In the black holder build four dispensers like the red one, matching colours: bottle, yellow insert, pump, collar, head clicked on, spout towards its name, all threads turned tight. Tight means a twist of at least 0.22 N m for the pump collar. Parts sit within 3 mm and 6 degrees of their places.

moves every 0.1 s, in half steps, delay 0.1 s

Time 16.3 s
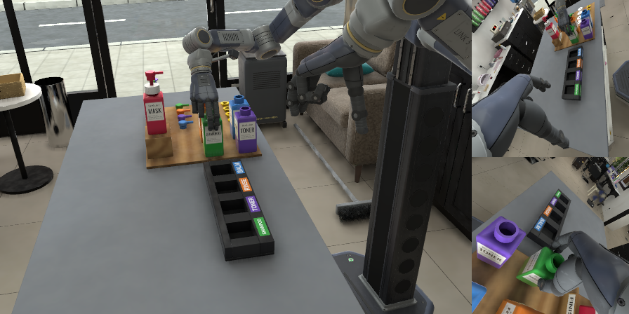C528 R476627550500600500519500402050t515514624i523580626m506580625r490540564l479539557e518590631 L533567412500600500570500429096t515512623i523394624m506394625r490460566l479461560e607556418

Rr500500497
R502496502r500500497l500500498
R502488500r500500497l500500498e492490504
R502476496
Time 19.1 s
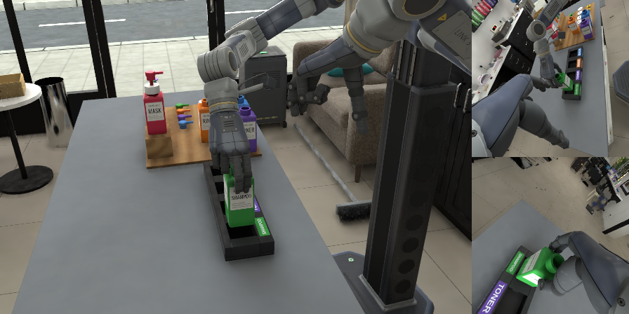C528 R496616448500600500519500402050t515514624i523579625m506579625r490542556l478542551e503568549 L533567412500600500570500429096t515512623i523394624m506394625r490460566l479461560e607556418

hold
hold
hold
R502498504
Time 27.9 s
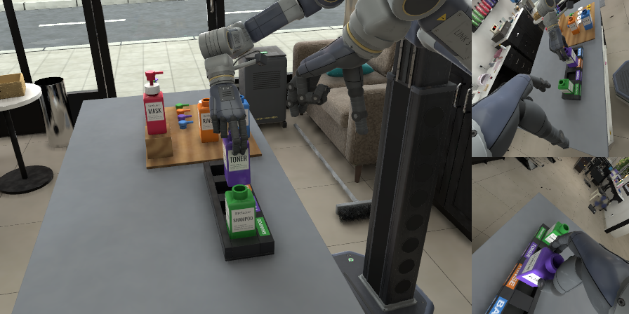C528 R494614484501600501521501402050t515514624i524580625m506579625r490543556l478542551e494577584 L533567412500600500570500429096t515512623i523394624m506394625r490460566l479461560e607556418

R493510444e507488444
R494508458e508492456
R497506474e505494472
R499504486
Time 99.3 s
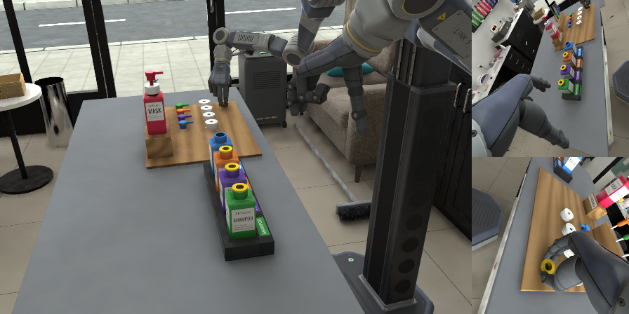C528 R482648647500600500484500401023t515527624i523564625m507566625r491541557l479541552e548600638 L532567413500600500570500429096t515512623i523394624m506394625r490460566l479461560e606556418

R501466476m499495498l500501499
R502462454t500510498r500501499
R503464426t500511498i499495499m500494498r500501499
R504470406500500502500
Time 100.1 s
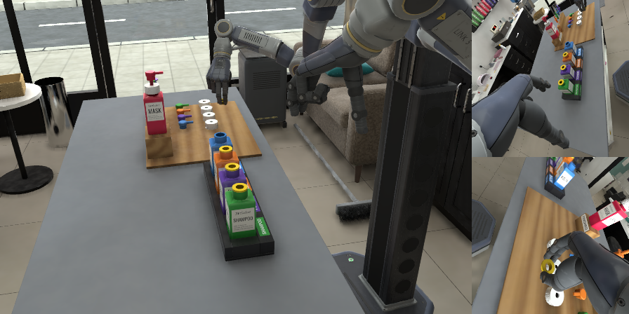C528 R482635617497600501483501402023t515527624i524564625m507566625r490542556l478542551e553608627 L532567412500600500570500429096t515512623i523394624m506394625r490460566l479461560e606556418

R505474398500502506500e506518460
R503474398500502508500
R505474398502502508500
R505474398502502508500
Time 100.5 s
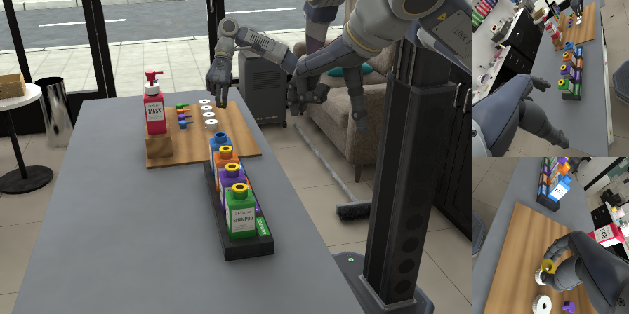C528 R483629594492600502481500402023t515527624i524564625m507566625r490542556l478542551e555613618 L533567412500600500570500429096t515512623i523394624m506394625r490460566l479461560e606556418

R505474398500502508500
R505474398500502508500
R505474400500502508500
R505474400500502508500e472496501
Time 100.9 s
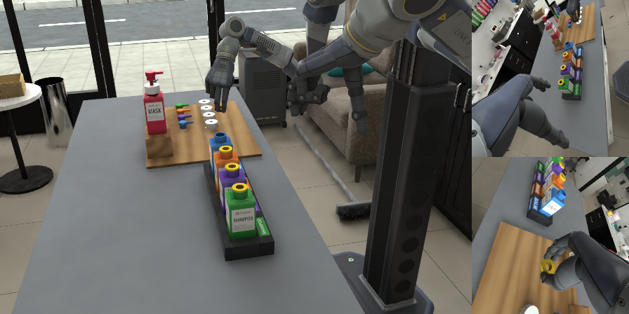C528 R483624571486599504480501402023t515527624i524564625m507566625r490542556l478542551e553615611 L533567412500600500570500429096t515512623i523394624m506394625r490460566l479461560e606556418

R505474400502502508500e460492508
R505474400502502508500e446488505
R505474398500502508500e434484501
R503474398500502506500
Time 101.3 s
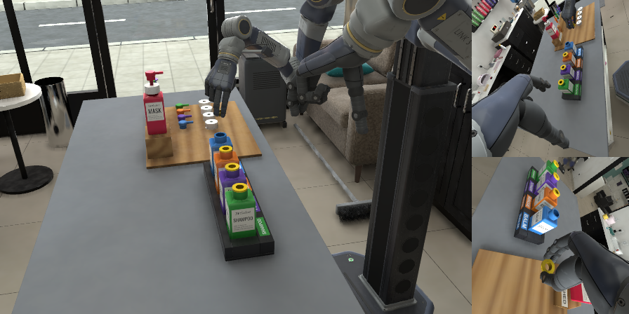C528 R484618549481598505478501402023t515527624i524564625m507566625r490542556l478542551e544613612 L533567412500600500570500429096t515512623i523394624m506394625r490460566l479461560e606556418

R503474400500502506500
R503476402
R504482410498500504500
R504488424
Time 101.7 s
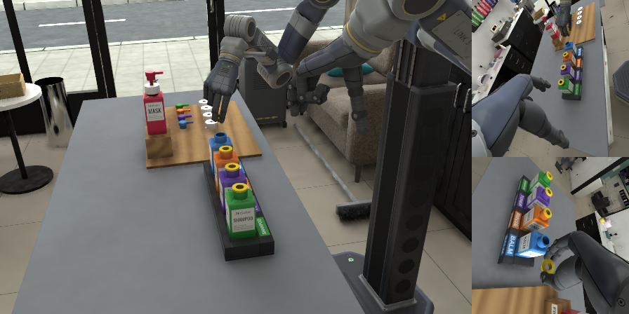C528 R484613526477597506477501403023t515527624i524564625m507566625r490542556l478542551e526607608 L532567412500600500570500429096t515512623i523394624m506394625r490460566l479461560e606556418

R503494440
R502498456
R501502472
R501502484
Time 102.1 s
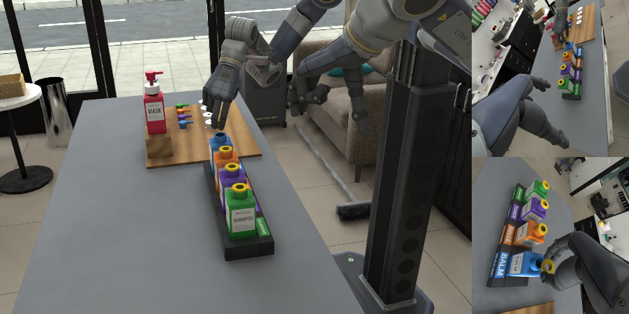C528 R484612514477597506478500403023t515527624i524564625m507566625r490542556l478542551e517603600 L533567412500600500570500429096t515512623i523394624m506394625r490460566l479461560e607556418

R502500494
R502500500
hold
hold
hold
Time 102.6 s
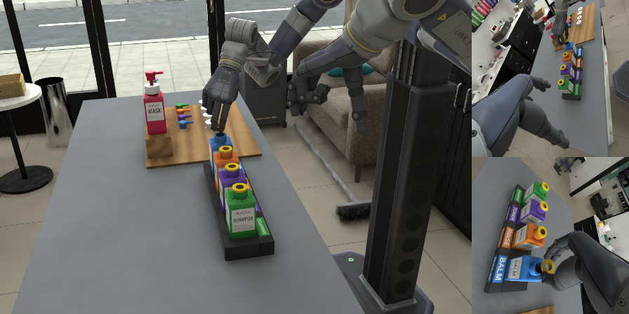C528 R484612512477597505478500403023t515527624i524564625m507566625r490542556l478542551e516603599 L533567412500600500570500429096t515512623i523394624m506394625r490460566l479461560e607556418

Rt501511497r500501500
R502500506
hold
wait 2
R502506502500500502500
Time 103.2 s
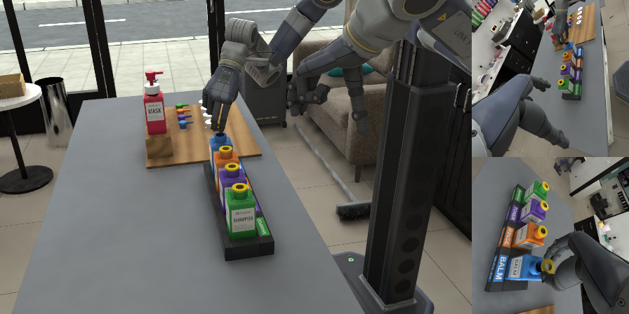C528 R484612512477597505478500403022t515527624i524564625m507566625r490543556l478542551e516603599 L533567412500600500570500429096t515512623i523394624m506394625r490460566l479461560e607556418

R502512502500500504500
R502512502
R502510502
R500508502
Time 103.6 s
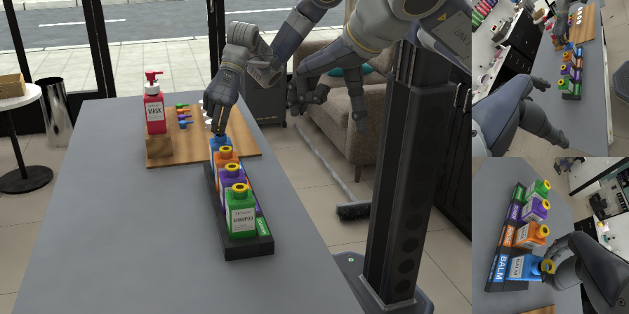C528 R484614512475597505478499403022t515527624i524564625m507566625r490543556l478542551e518604599 L533567412500600500570500429096t515512623i523394624m506394625r490460566l479461560e606556418

R502506502
R504502502
R506500502
R508500500500500498500
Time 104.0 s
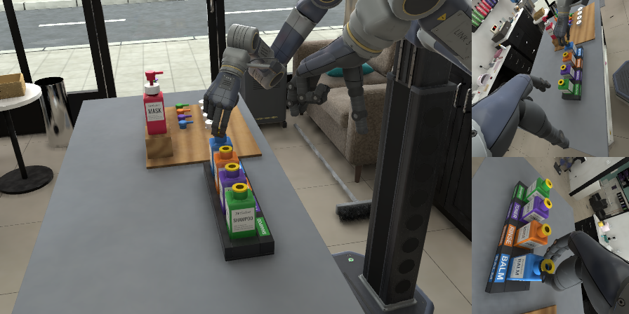C528 R484616512475597505478500403022t515527624i524564625m507566625r490543556l478542551e519605599 L533567412500600500570500429096t515512623i523394624m506394625r490460566l479461560e606556418

R508500500498500496500
R502500502497500488500
R498500504495500482500
R494500504495500478500
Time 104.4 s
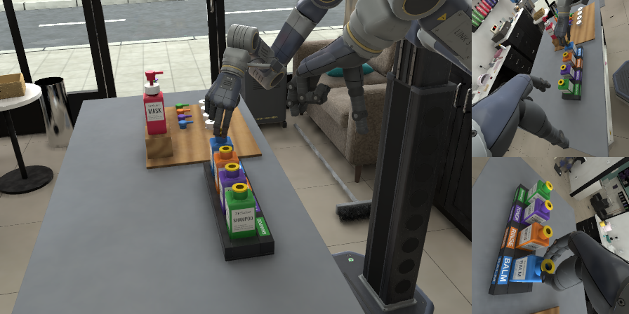C528 R485616512479598504478499403022t515527624i524564625m507566625r490543556l478542551e519605599 L533567412500600500570500429096t515512623i523394624m506394625r490460566l479461560e606556418

R494502506495502480500e488490503
R498500504497500488500
hold
hold
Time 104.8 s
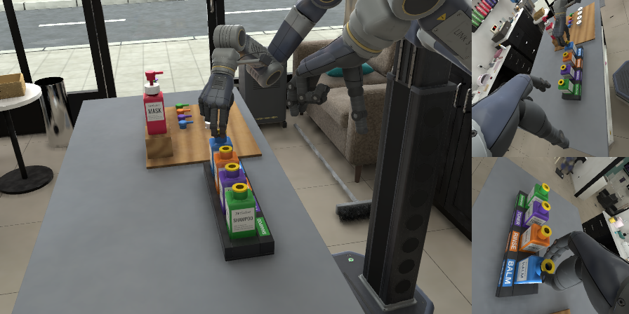C528 R485617512493600501477499403022t515527624i524564625m507566625r490543556l478542551e517603600 L532567412500600500570500429096t515512623i523394624m506394625r490460566l479461560e606556418

hold
R502500502
R502502502
hold
hold
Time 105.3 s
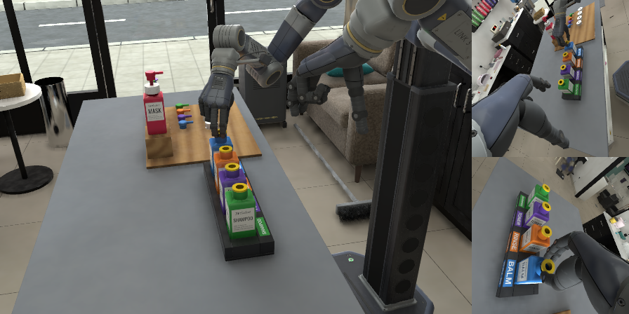C528 R485617512493600501477499403022t515527624i524564625m507566625r490543556l478542551e517603600 L533567412500600500570500429096t515512623i523394624m506394625r490460566l479461560e607556418

Rt501508498i499496499m500495498
R502500502t500503500i500499500m500498500
R502498502t500499500i500501500m500501500
R502494502500500498500t500498500i500502500m500502500
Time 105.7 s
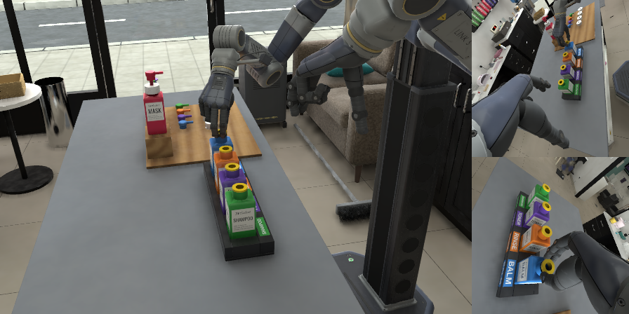C528 R485617512493600501477499403024t515526625i524564625m507566625r490543556l478542551e517603600 L533567412500600500570500429096t515512623i523394624m506394625r490460566l479461560e607556418

R500486502498500492500t500497500i500504500m500504500
R498478504497500488500t500496500i500504500m500504500
R501480520498502490500t500492500i500510500m500509500r500498503l500498504
R504488534i500509500r500497504l500499503
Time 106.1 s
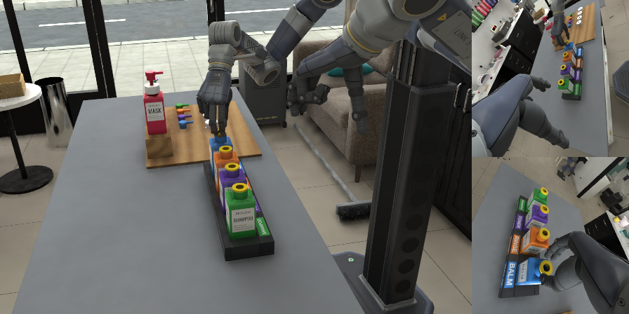C528 R485614512499600500477500403032t515522625i524569625m507571625r490543556l478542551e515602599 L533567412500600500570500429096t515512623i523394624m506394625r490460566l479461560e607556418

R504494538r500498506l501498506
R504498534l501500503
R505506520l500500503
R504512508r500500502l500500502
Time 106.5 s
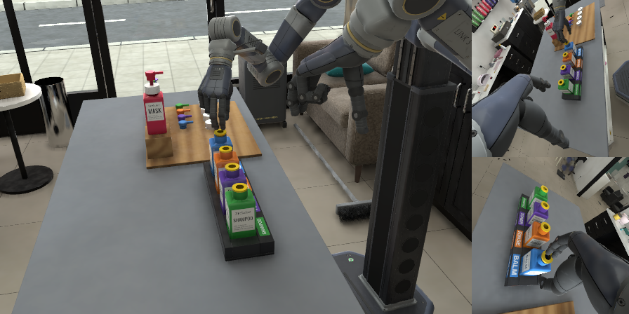C528 R486613520500600500477500403045t515517624i524577625m507577625r490540563l479540556e518604603 L533567412500600500570500429096t515512623i523394624m506394625r490460566l479461560e607556418

R500516502r500500502
R500518502r500500502
R500518504r500500502l500500501
R500518506
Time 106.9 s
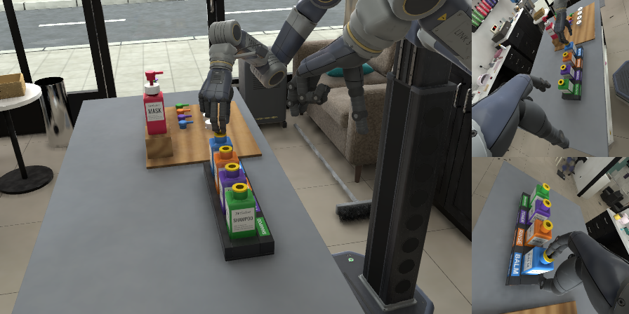C528 R486616520500600499477499403045t515516624i524576625m507577625r490540565l478540558e520605603 L533567412500600500570500429096t515512623i523394624m506394625r490460566l479461560e606556418

Ri500501501m499501501
R500518504l501499501
Ri500501501
hold
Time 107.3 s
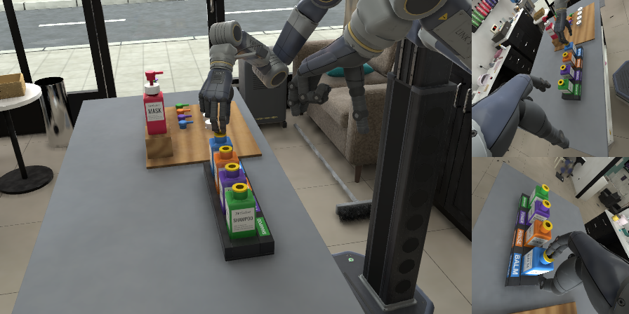C528 R486616520499600498477498403045t515516624i524576625m506577625r490540566l479539560e521606603 L533567412500600500570500429096t515512623i523394624m506394625r490460566l479461560e606556418

R500516506t500504500i500497501m500497501
R502504506t500505500i500496500m500496500
R500490506t500505500i500495500m500495500
R500480508t500501500i500498500m501500500
R499472516t500505499i500497499m500498499r500500499l500500499
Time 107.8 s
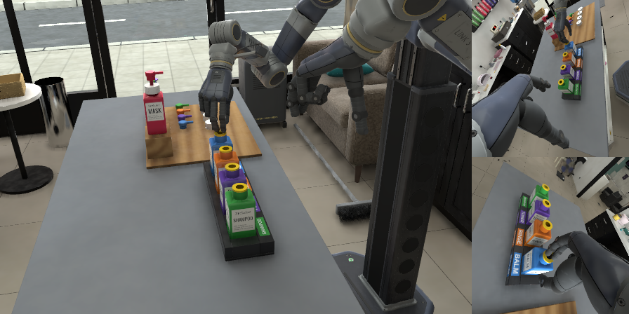C528 R485615520500600499477499403037t515521624i524573625m506573625r490540566l479539560e520605603 L532567412500600500570500429096t515512623i523394624m506394625r490460566l479461560e606556418

R494474536t500509498i499495499m500496499r500500497l500500497
R485478557500504500500t500501500i500499500m500499500r499500500l500501500
R474484581500512500500t500502500i500498500m500499500r500501500l500501500
R465492596500518500500t500498501i500501501m500501501r500500502l500500501e526506539
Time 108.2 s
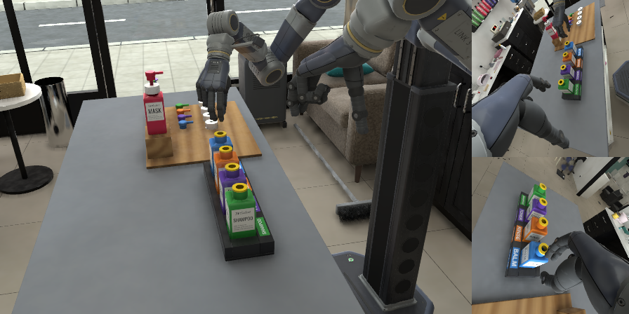C528 R483610527500600500475500403028t515527623i523569625m506570624r490540564l479539558e520604606 L533567412500600500570500429096t515512623i523394624m506394625r490460566l479461560e607556418

R459494600500524500500t500498501m500500501e528506539
R457494598500530500500i500501500
R458494594500534500500m500499500
R458494588502536500500
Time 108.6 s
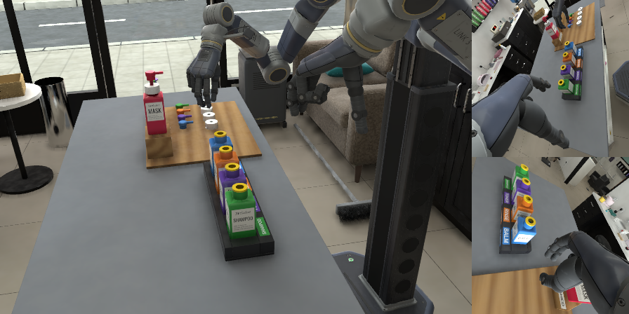C528 R475608548500600500459499409031t515524625i523570626m506571626r490540566l479539559e526606613 L532567413500600500570500429096t515512623i523394624m506394625r490460566l479461560e606556418

R456494580502536500500
R454494576500536500500
R454494574500536500500
R453494572500538500500
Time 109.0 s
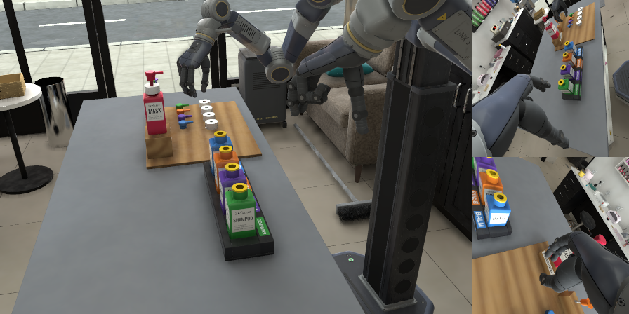C528 R465607566500600500436500424031t515523625i524570625m506570625r490540566l479539559e529606617 L533567412500600500570500429096t515512623i523394624m506394625r490460566l479461560e606556418

R451494572502536500500e493488520
R447494572502536500500e489484522
R440494573500536502500
R436494577500536502500
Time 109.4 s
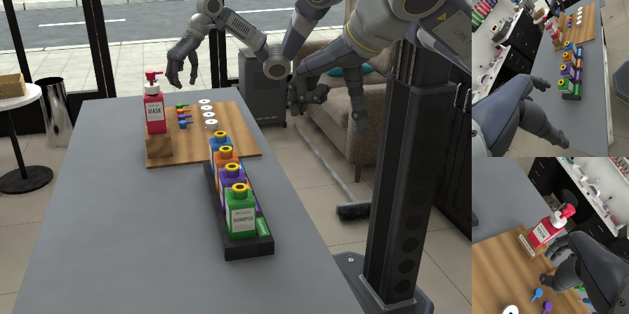C528 R454606581501600500417500444031t515523625i524570625m506570625r490540566l479539559e528604621 L533567412500600500570500429096t515512623i523394624m506394625r490460566l479461560e606556418

R430494577500532500500
R428496575500528500500
R433498567502520502500
R443500553502514502500
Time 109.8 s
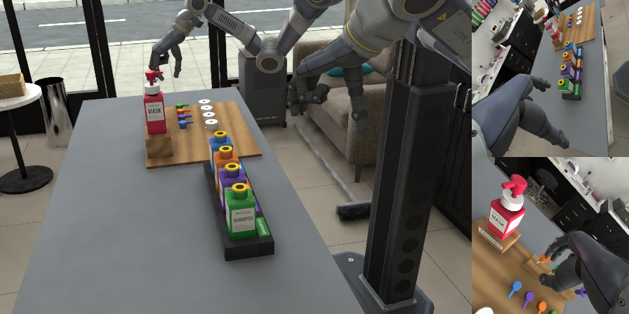C528 R438605597501600500406501466031t515523625i524570625m506570625r490540566l479539559e522599624 L533567412500600500570500429096t515512623i523394624m506394625r490460566l479461560e607556418

R456502540
R466506532500504502500
R477508521
R487508511
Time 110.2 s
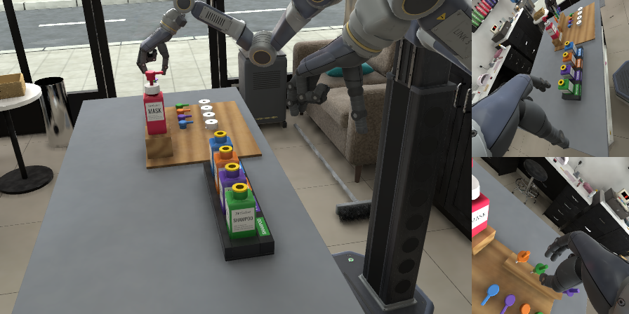C528 R428606607500600500404500473031t515523625i524570625m506570625r490540566l479539559e518594625 L532567413500600500570500429096t515512623i523394624m506394625r490460566l479461560e607556418

hold
R500500502
hold
hold
hold
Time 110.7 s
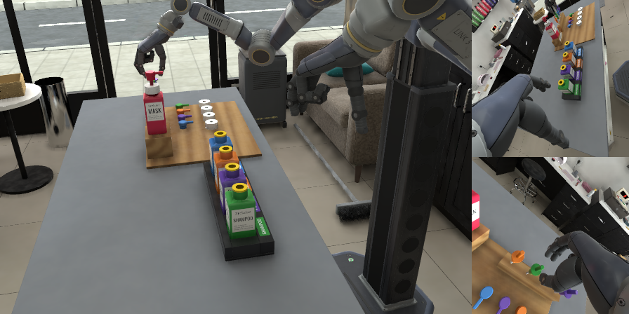C528 R426607609500600500404500473031t515523625i524570625m506570625r490540566l479539559e517593625 L532567413500600500570500429096t515512623i523394624m506394625r490460566l479461560e607556418

hold
R502498500
hold
R502498500
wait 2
R502512500t500506500i500496500m500495500e504500504
R502526500
R504538502t500506500i500496500m500495500
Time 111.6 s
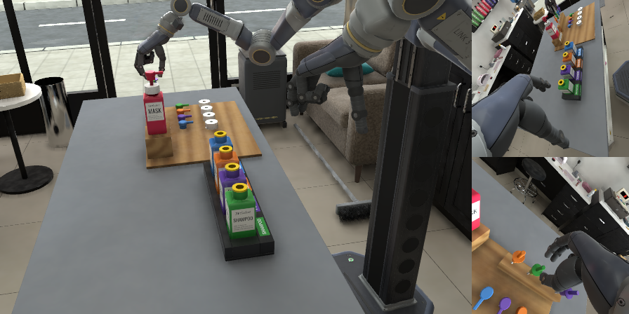C528 R426609608500600500404500473026t515526625i524568625m506568625r490540566l479539559e517593626 L533567413500600500570500429096t515512623i523394624m506394625r490460566l479461560e607556418

R502542502t500505500i500496500m500495500
R502534500t500505500i500496500m500495500
R502520500t500505500i500496500m500495500
R502510502t500506500i500496500m500495500
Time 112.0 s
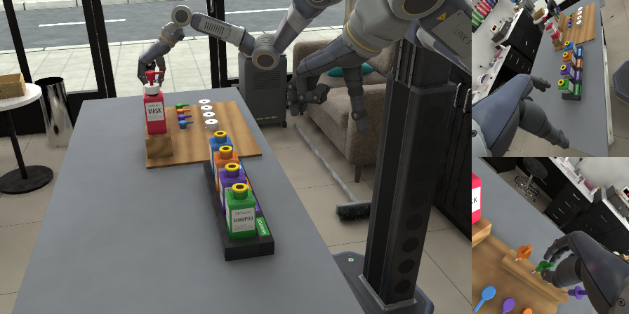C528 R426616608500600500404500473014t515533625i524563625m506561625r490540566l479539559e520596624 L532567413500600500570500429096t515512623i523394624m506394625r490460566l479461560e607556418

Rt500506500i500496500m500495500
Rt500506500i500495500m500495500
Rt500501499i500495500m500499500
Ri500495500
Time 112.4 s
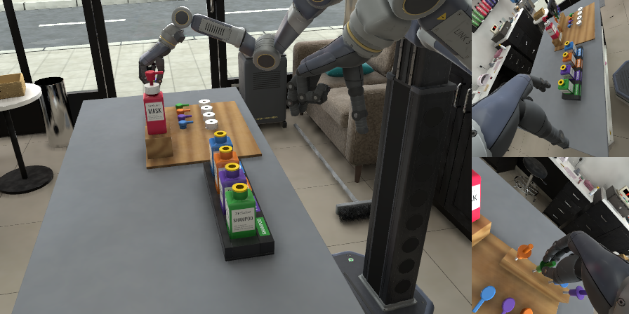C528 R426617608500600500404500473004t515537626i524558625m506557626r490540566l479539559e521597624 L533567413500600500570500429096t515512623i523394624m506394625r490460566l479461560e607556418

Ri500495500
Ri500495500
Rt500506499i500500499m500497499r500500499
Rt500510497i499498498m500495498r500500497l500500498
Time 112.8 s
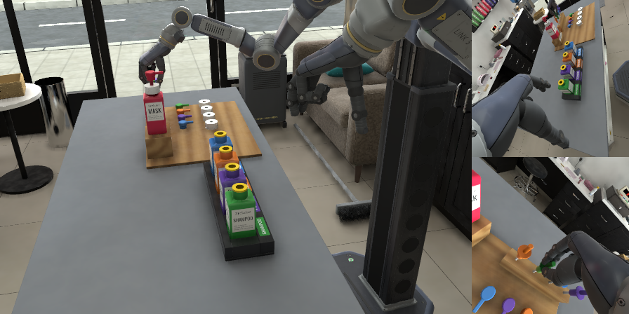C528 R426617608500600500404500473003t515536625i524552626m506557626r490540566l479539559e521597624 L533567412500600500570500429096t515512623i523394624m506394625r490460566l479461560e607556418

Rl501500497
Rr500500497
Ri499497499r500500497l501501497
R502498500t500509498m499495498r500500497
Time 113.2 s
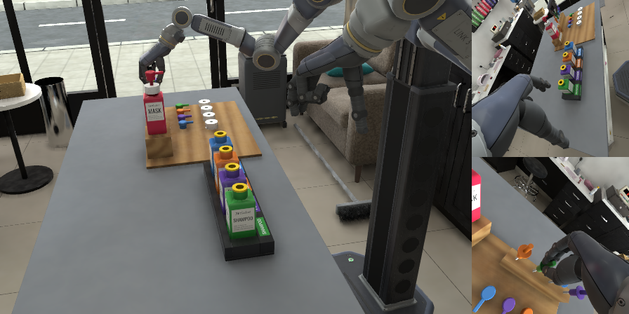C528 R426617608500600500404500473001t515539624i523553625m506556625r490540563l479539556e521597624 L533567413500600500570500429096t515512623i523394624m506394625r490460566l479461560e607556418

R502488500t501509497r500500497l500500498
R500472502m500494497r500500497l500500498
R500450502
R502432500
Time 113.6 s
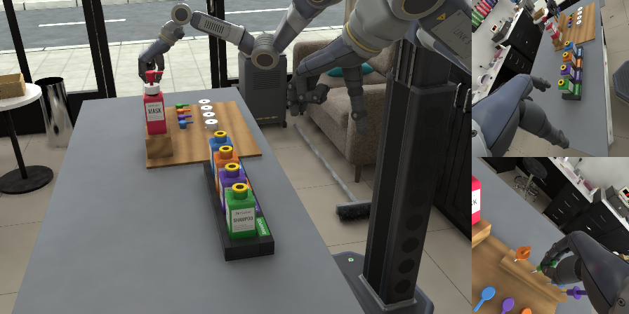C528 R426613608500600500404500473000t516539624i523553625m506556625r490540559l479540553e520596624 L532567413500600500570500429096t515512623i523394624m506394625r490460566l479461560e607556418

R504414500t500509497r500501498l500501498
R504400498
R511396484e463450516
R519400473t499509497r499502499l500501499
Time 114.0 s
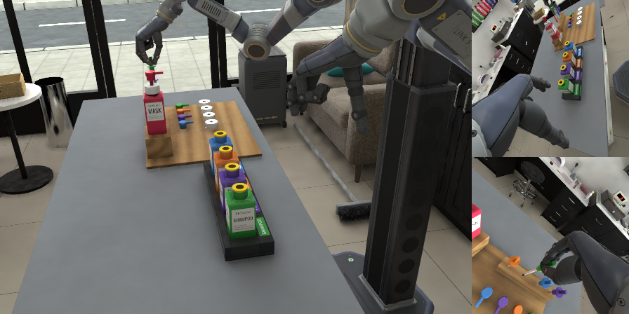C528 R426594607499600500404499473001t516539624i523553625m507556625r490541557l478541551e514589627 L533567413500600500570500429096t515512623i523394624m506394625r490460566l479461560e607556418

R528406461500498498500
R534414452
R543442434500494500500
R550472420500492500500t500510497m499493497r500501500
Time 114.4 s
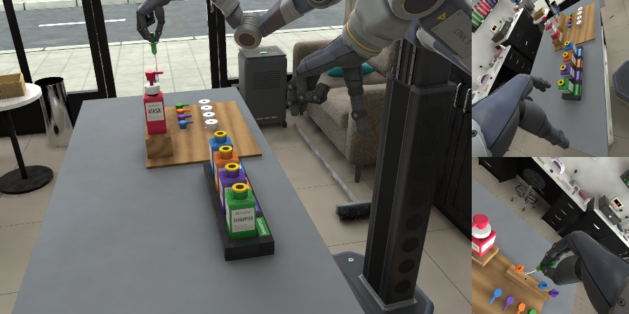C528 R432575598500600500404500472001t515539624i523553625m507556625r490542556l478542551e506579628 L532567413500600500570500429096t515512623i523394624m506394625r490460566l479461560e607556418

R554494412500490500500i499496499
R554500410500488500500e493512476
R554502408498484498500e491508474
R554504408498482498500e490508467
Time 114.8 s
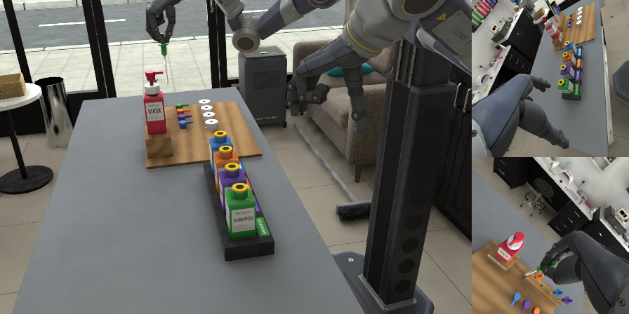C528 R444573578499600501407500464000t516539624i523552625m506556625r490543556l478542551e504581623 L532567412500600500570500429096t515512623i523394624m506394625r490460566l479461560e607556418

R552504408500482500500e488506463
R550502408500480500500e486504461
R550502408500478500500e484502459
R550504406498476500500e484500457
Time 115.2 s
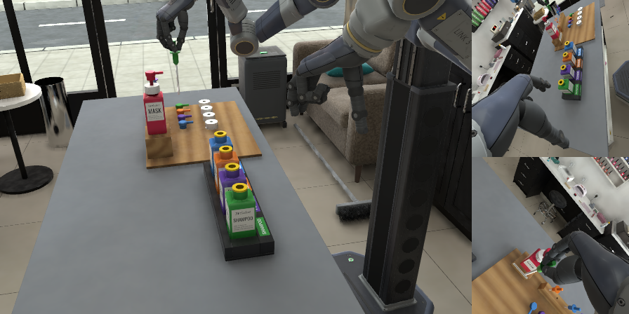C528 R455574558500600501413500451000t515539624i523552625m506556625r490543556l478542551e502582615 L533567412500600500570500429096t515512623i523394624m506394625r490460566l479461560e607556418

R548502406498476498500
R546502408500476500500t499511496i500497499
R544502408500476500500
R544502406498476500500
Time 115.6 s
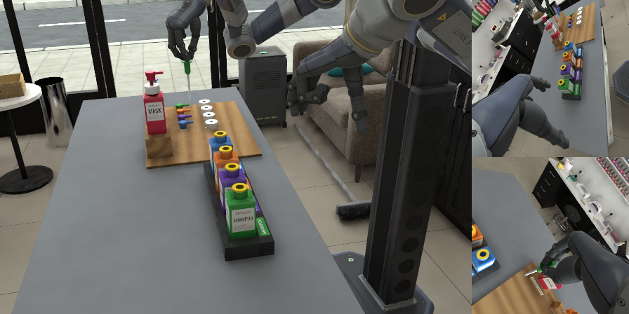C528 R465575536500600501424500436000t515539624i524552625m506556625r490543556l478542551e498582605 L533567412500600500570500429096t515512623i523394624m506394625r490460566l479461560e607556418

R544502406498476500500
R542504406500476500500e489484445
R540504406500476500500e489482443
R541502404498476500500e493484440
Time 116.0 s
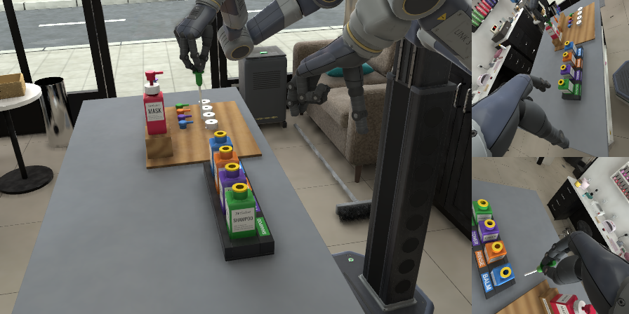C528 R474576515500600501436501423000t515539624i524552625m506556625r490543556l478542551e495579592 L533567412500600500570500429096t515512623i523394624m506394625r490460566l479461560e607556418

R541502404498476500500e497484436
R539500404498478500500e501480434
R539502404498480500500e503478434
R537502404498482500500
